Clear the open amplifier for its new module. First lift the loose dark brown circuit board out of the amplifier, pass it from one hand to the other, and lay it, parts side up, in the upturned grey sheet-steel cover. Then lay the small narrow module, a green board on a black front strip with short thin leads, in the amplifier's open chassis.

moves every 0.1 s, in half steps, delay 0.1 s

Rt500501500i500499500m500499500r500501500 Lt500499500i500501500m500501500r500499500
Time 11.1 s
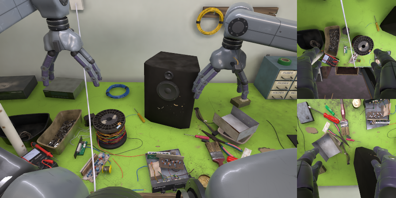C536 R567602400500600500400500500151t522413676i522587676m478587676r478413676e656549338 L433588397500600500600500500151t522588676i522412676m478412676r478588676e411538295

R499500498500498500500t500509500i500491500m500491500r500509500 L504502498500498500500t500491500i500509500m500509500r500491500
R500502496500494500500t500512500i500488500m500488500r500512500 L512506496499494498500t500488500i500512500m500512500r500488500
R499504494500488500500t500510500i500489500m500489500r500511500 L522512491496490497500t500489500i500511500m500511500r500489500
R499506489500480500500t500507499i500490499m500490499r500510499 L534518487494484496500t500493500i500511500m500511500r500489500
R497508486500472500500t500505500i500489500m500489500r500511500 L547526483492476493500t500495500i500511500m500511500r500489500
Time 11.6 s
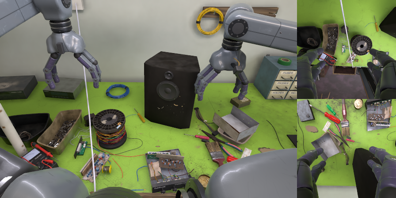C536 R567603398500600500400500491126t522427676i522572676m478572676r478428676e656550338 L438591396502600497600498508127t522573676i522427676m478427676r478573676e411539295

R497510481500466500500t500505500i500489500m500489500r500511500 L557532480491470491500t500495500i500511500m500511500r500489500
R497510481500464500500t500507500i500488500m500488500r500512500 L561534478491468491500t500494500i500511500m500511500r500489500
R497510481500464500500t500508500i500489500m500489500r500511500 L562534475489468492500t500493500i500511500m500511500r500489500
R498510483500464500500t500509500i500489500m500489500r500511500 L560534476488468490500t500492500i500511500m500511500r500489500
R495510482500462500500t500509500i500488500m500488500r500512500e505500497 L561534478490468489500t500491500i500512500m500512500r500488500e500502500
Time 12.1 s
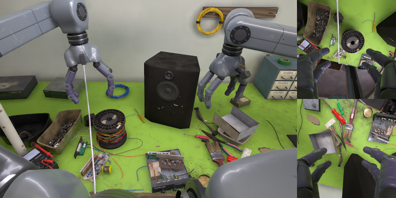C536 R566606393500600500409500459097t522438676i522554676m478554676r478446676e658552337 L454600390511599490593493537098t522563676i522445676m478445676r478555676e411541296

R495510482500462500500t500509500i500488500m500488500r500512500e506498495 L559534479490466489500t500491500i500512500m500512500r500488500
R497510481500464500500t500509500i500490500m500490500r500510500 L558532477490466489500t500491500i500512500m500512500r500488500
R497508481500464500500t500509500i500495500m500495500r500505500 L557534475490468489500t500491500i500512500m500512500r500488500
R496508484500462500500t500511500i500497500m500497500r500503500 L556532478490468489500t500490500i500512500m500512500r500488500e496504497
R496510484500462500500t500504500i500493499m500493499r500507499 L556534478490466489500t500488500i500512500m500512500r500488500e496506497
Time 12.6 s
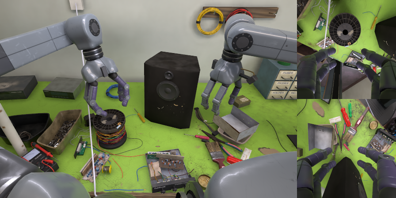C536 R565608389500600500429500429069t522453676i522542676m478542676r478458676e659552336 L471609384524596486576491565065t522548676i522464676m478464676r478536676e411544296

R498510483500464500500t500514497i500476494m500476494r500524494 L556534478490466489500t500488500i500513500m500513500r500487500e496516497
R497512481500464500500t500503500i500497500m500497500r500503500 L556534478490468489500t500488500i500513500m500513500r500487500e493528495
R495508482500462500500t500501501i500508502m500508502r500492502 L558532477490468489500t500487500i500512500m500512500r500488500e496520497
R495508482500462500500 L558534477491466491500t500487500i500506500m500506500r500494500e498512496
R497510481499464498500 L558534477491466491500t500487500i500504500m500504500r500496500
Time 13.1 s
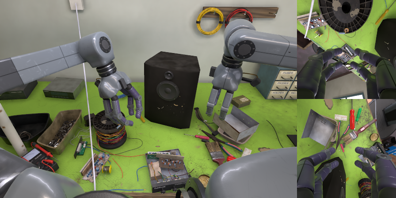C536 R564611384500600500459500409060t522459676i522538676m478538676r478462676e661554335 L487618378536592487551493586026t522527676i522481676m478481676r478519676e410548295

R498508483500464500500 L559534475490466489500t500496498i500508497m500508497r500492497
R495510482498464501500 L559534475490468489500t500486494i500523490m500523490r500477490
R497512481500464500500 L560534476490468489500t500495499i500506498m500506498r500494498
R497512481500462500500 L562536475490468489500t500486496i500514494m500515494r500485494
R497510481500466500500 L557534475491470491500t500503503i500487505m500491503r500509503
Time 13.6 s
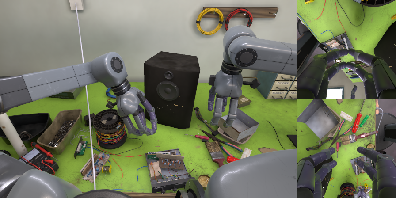C536 R563614379500600500493500400062t522459676i522540676m478540676r478460676e662556334 L504628371547588491521499598000t522512673i522496671m478492673r478508673e409551295

R496508484500472500500 L548528480492474493500
R496506488500478500500 L536520486495480496500i500489504
R498504492500486500500 L524512490498488496500
R500502496500494500500 L512506494498494496500m500499501r500501501
hold
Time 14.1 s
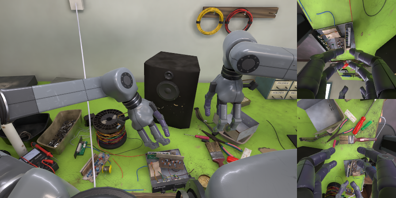C536 R563616376500600500511500401062t522459676i522540676m478540676r478460676e662557334 L513632368552585495505503600013t522516676i522484676m478484675r478516675e409553295

hold
L500502500
L502510499
L504520495
L507536492
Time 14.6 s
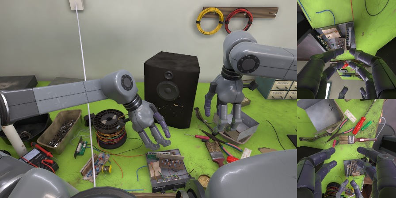C536 R563616376500600500510500401062t522459676i522540676m478540676r478460676e662557334 L514635368552585495505503600014t522517676i522484676m478484676r478516676e409553295

L510550488498498501500
L507550492
L503540496
L501528497
L502520499
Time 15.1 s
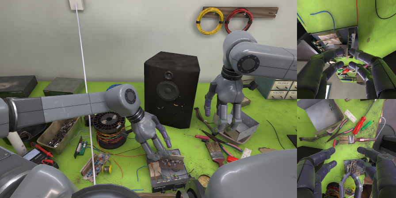C536 R563616376500600500510500401062t522459676i522540676m478540676r478460676e662557334 L515646366552585494505504600014t522517676i522484676m478484676r478516676e410556298

L500512500
hold
hold
hold
Lt500496500i500504500m500505500r500495500
hold
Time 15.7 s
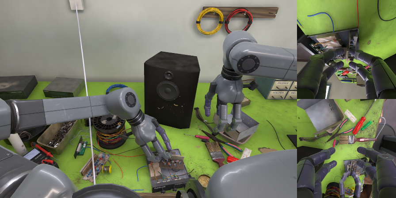C536 R563616376500600500510500401062t522459676i522540676m478540676r478460676e662557334 L515648366552585494504504600012t522515676i522484676m478485676r478515676e410556299

Lt500495500i500505500m500505500r500495500
Lt500495500i500505500m500505500r500495500
Lt500495500i500505500m500505500r500495500
Lt500499500i500501500m500505500r500495500
L500494500t500491496i500513494m500513494r500487494
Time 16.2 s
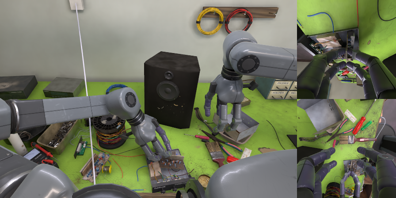C536 R563616376500600500510500401062t522459676i522540676m478540676r478460676e662557334 L515648366552585494504504600001t522510676i522489676m478491677r478509677e410556299

L500484500t500479488i500531482m500529482r500471482
L502468499t500469480i500544469m500543468r500457468
R500498500 L503452501t500469480i500543469m500543468r500457468
L509444504502498499500i500544469
L521444510501496497500t500475485i500538475m500537475r500463475
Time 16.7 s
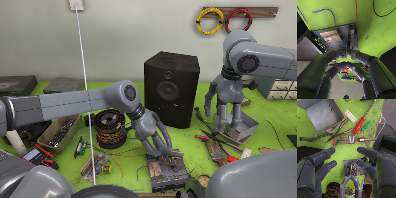C536 R563615376500600500510500401062t522459676i522540676m478540676r478460676e662557334 L516638366552585495504503600000t522507674i522492675m478494675r478506675e409555296

L539450523502492495500t500480489i500531482m500530482r500470482
L556460534502488490500t500486493i500523488m500522488r500478488
L565468539503486489500t500487494i500522489m500520489r500480489
L564474537503486489500t500485493i500524488m500523488r500477488
L553478529504488491500t500481490i500528484m500528484r500472484
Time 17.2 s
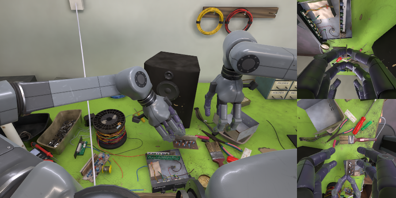C536 R563616376500600500510500401062t522459676i522540676m478540676r478460676e662557334 L530628375558581503493501600000t522508675i522492675m478493675r478507675e413552305

L534486519504492494500t500478487i500533480m500532480r500468480
L516492510502496495500t500475485i500537476m500536476r500464476
Lt500480490i500530483m500529483r500471483
Lt500486494i500522489m500521489r500479489
hold
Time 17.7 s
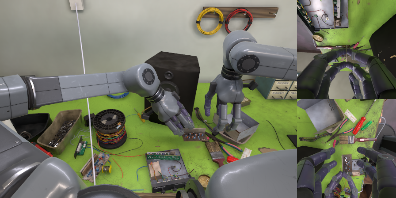C536 R563615376500600500510500401062t522459676i522540676m478540676r478460676e662557334 L535625378561579506490500599000t522508675i522492675m478494675r478506675e415552308

Lt500486493m500521489r500479489
R498504501
R496510500499498503500
R487522497498498505500
R481538498497500508500
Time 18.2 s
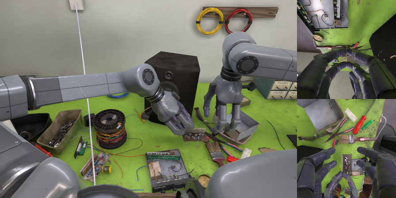C536 R561618376498600499511500401062t522459676i522540676m478540676r478460676e662558334 L535625378561579506490500599000t522508675i522492675m478493675r478507675e415552307

R474546498498500510500e496518502
R470544498498500510500e492516506
R469538496499500507500e488516508 Le500496500
R471530497e485518510
R470518499e481508512 Lt500484492i500524487m500523487r500477487
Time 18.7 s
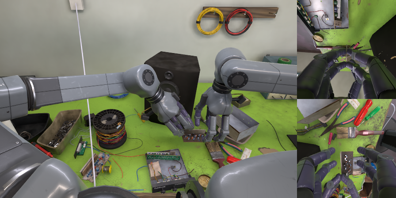C536 R553628376492600498511499401062t522459676i522540676m478540676r478460676e659563336 L535625378561579506490500599000t522508675i522492675m478493675r478507675e415550308

R473520496e481508512 Lt500486493i500522489m500521489r500479489e499504498
R476516497
R480512497
R486506498
hold
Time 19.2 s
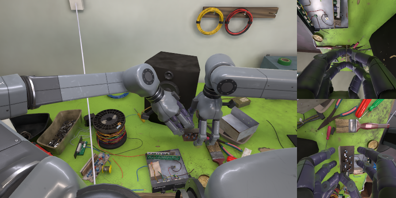C536 R547633375492600498511499401062t522459676i522540676m478540676r478460676e655565339 L535625378561579506490500599000t522508675i522491675m478493675r478507675e415551308

hold
hold
Rt500509500i500491500m500491500r500509500
Rt500513500i500487500m500487500r500513500
Rt500513500i500487500m500487500r500513500
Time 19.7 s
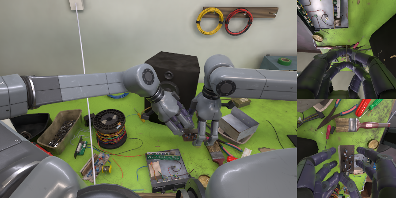C536 R547633375492600498511499401046t522467676i522533676m478533676r478467676e655565339 L535625378561579506490500599000t522508675i522491675m478493675r478507675e415551308

Rt500512500i500488500m500488500r500512500
Rt500508497i500488496m500487496r500513496 Lt500484492i500524487m500523487r500477487
Ri500488495m500489495r500512495 Lt500481490i500529484m500528484r500472484
Rt500506496i500487494m500489495r500513494 Lt500478487i500533480m500532480r500468480
Rt500508497m500489496r500514495 Lt500479488i500532481m500531481r500469481
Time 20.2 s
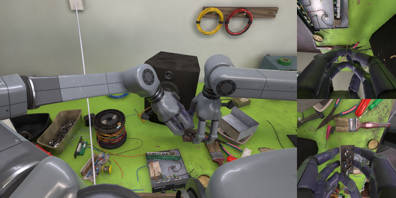C536 R547633375491600498511499401034t522473675i522527675m478526675r478472676e655565339 L535625378561579506490500599000t522507675i522491675m478494675r478506675e415551308

Rt500509497i500487495m500488496r500515495 Lt500485492i500525487m500523487r500477487
Ri500486495m500487496r500516495 Lt500487494i500522489m500521489r500479489
Rt500510497i500484495m500486496r500517494
Rt500511496i500483494m500485495r500519493 Lt500493497i500512495m500511495r500489495
Rt500512496i500482494m500484495r500520493 Lt500499500i500501500m500501500r500499500
Ri500481493m500482494r500521493 Lt500501500i500499500m500499500r500501500
Rt500513496i500479493m500481494r500522492 Lt500502499i500498499m500498499r500502499
Rt500514495i500478492m500480493r500523491 Lt500503499i500497499m500497499r500503499
Rt500515495i500477491m500479492r500524491 Lt500505500i500496500m500495500r500506500
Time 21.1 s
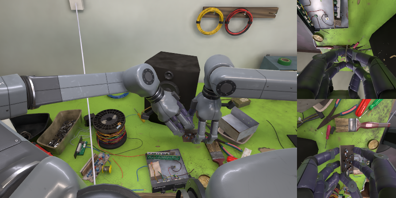C536 R547633375492600498511499401033t522474675i522527675m478526675r478473675e655565339 L535625378561579506490500599003t522510675i522488675m478490675r478508674e415551308

Ri500476491m500478492r500525491 Lm500495501r500508502
Rt500516494i500475490m500476491r500526490 Lt500503501r500509502
R502500499t500517494i500474490m500475491r500527490 L497496499r500509502
R506500499t500518494i500472489m500474490r500528489 L490490498m500499500r500508501
R513498500t500518493i500471488m500473489r500529488 L476480497m500499500r500506501
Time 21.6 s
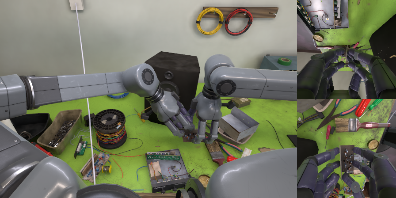C536 R548633375491600498511499401033t522474675i522526675m478526675r478473675e655565338 L534624378561579506490500599011t522515676i522485676m478485676r478518676e414551306

R523498502t500519493i500470488m500472489r500530488 L461472493501504502500r500501500
R530498505502498499500i500469487m500471488r500531487 L448474491504512503500r500497500
R533498508502496499500t500521492i500468486m500470487r500532486 L437484492505520504500
R535498516502494499500i500467485m500469486r500533485 L428496492503526505500r500497500
R539498523502492499500t500522491i500466485m500467486r500534485 L424504492504532507500
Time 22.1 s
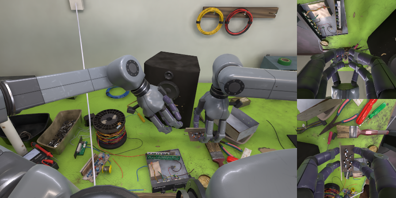C536 R556632377492600499514500401033t522474675i522526675m478526675r478474675e661564335 L519620375559580501503497600011t522515676i522485676m478485676r478516676e409553296

R542498530502490499500t500523491i500465484m500466485r500535484 L424506492506536508500
R550498537503488496500t500524490i500464483m500465484r500536483 L424506492506536508500
R554500540503486496500i500462482m500464484r500537483e516490487 L424508492505536509500
R555500542504486498500t500525490m500463483r500538482e520490483 L426508491505536509500e498496492
R555498542504486498500t500526489i500460481m500462482r500539481e519494484 L427506493506538508500e500490496
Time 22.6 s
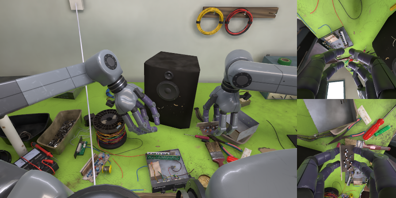C536 R569632387494600500525502403033t522475674i522526675m478526675r478474675e666563331 L498621372552584487535492593011t522515676i522485676m478485676r478516676e408554291

R557498541504486495500i500459479m500461481r500540480e519498484 L427506493507538510500e497498495
R557498541504486495500t500527488i500458479m500460481r500541480e517498485 L428508492505536511500e497502495
R557498541505486497500t500528488i500457478m500459480r500542479e515496486 L430508491505536509500e497500495
R555498542505486497500t500528487i500456477m500458479r500543478e512494489 L429506493506536508500e497500495
R554500540504488495500t500529487i500455476m500457478r500544477 L428506492507536510500e500498496
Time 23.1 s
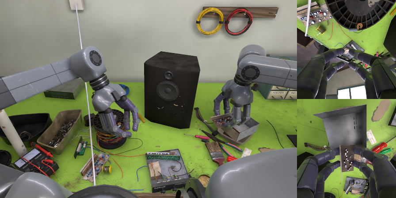C536 R584632399496600503538505408032t522475674i522526675m478526675r478474675e670562327 L478623370540589478565490576011t522515676i522485676m478485676r478516676e407554289

R550500537503488496500 L430506491505538511500
R546498533504488498500 L428506492505538509500
R539498527504490498500 L428506492505536509500
R531500520504494498500 L427506490507536510500
R522500516502496499500 L427506490507536510500
